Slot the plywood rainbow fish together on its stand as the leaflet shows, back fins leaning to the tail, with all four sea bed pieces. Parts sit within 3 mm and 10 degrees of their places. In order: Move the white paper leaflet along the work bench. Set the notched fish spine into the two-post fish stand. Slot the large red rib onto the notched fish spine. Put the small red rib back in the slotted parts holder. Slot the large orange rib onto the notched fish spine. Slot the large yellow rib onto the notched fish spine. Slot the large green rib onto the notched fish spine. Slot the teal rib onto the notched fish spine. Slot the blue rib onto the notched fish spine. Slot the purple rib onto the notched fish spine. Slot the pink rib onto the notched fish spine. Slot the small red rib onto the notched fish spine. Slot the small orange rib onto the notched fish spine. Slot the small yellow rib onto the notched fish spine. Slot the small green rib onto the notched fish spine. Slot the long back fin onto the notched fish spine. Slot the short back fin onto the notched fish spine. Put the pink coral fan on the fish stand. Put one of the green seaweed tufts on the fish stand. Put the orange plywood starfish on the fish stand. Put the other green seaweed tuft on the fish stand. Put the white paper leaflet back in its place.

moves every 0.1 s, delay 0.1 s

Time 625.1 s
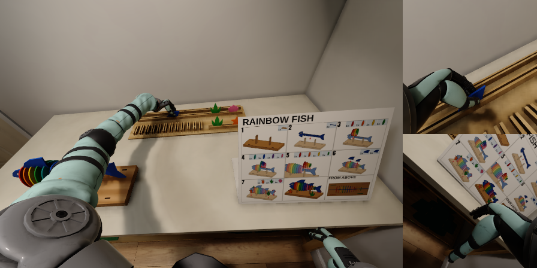C546 R566633263500600500508500600081t513489603i518588605m503589606e573621175 L452627418542591507504506400012t513473605i518449606m503449605e419577321 E530537

R508474512501483500500
R508475512501483500500
R508475513500483501500
R508474513500483501500
R508474513500483500500
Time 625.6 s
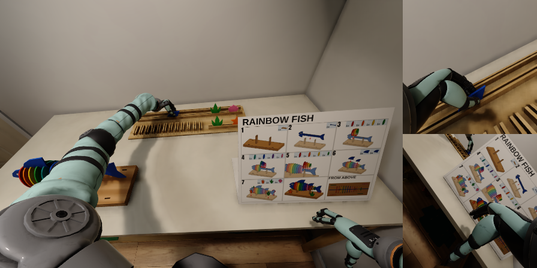C546 R570619271500600500476500597081t513489603i518588605m503589606e592614189 L451627418542591507504506400012t513473605i518449606m503449605e418577321 E530537

R509472514500483500500
R510470515500485501500e522478529
R508473514500492501500
R506479511500497500500
R503488505
